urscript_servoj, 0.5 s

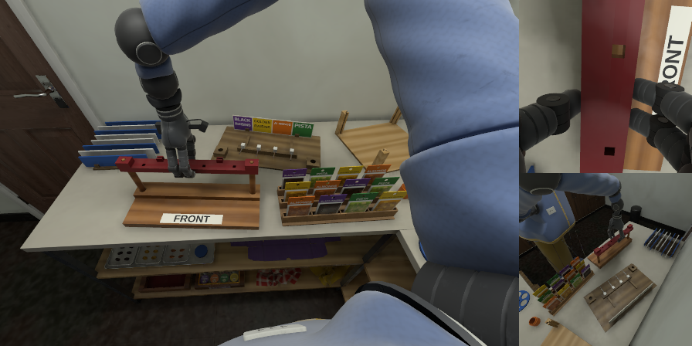R joints 119 16 -114 114 -65 18 26, 649 31 164, 1 0 -100, -94 34 -1, 38, tips 0 -30 176, 15 30 178, -15 30 178. Torso joints 641. Base. Camera 132 -29 636, 64 -21 -74, -32 -95 0
servoj([2.0755, 0.2873, -1.9913, 1.9942, -1.1384, 0.3221, 0.4543])
rq_move(192)
set_thumb([0.000, -0.030, 0.176])
set_index([0.015, 0.030, 0.178])
set_middle([-0.015, 0.030, 0.178])
set_torso([0.641])
set_base([0.000, 0.000, 0.0000])

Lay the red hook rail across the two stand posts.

servoj([2.0751, 0.2873, -1.9917, 1.9953, -1.1381, 0.3205, 0.4554])
rq_move(168)
set_thumb([0.000, -0.038, 0.176])
set_index([0.015, 0.037, 0.178])
set_middle([-0.015, 0.037, 0.178])
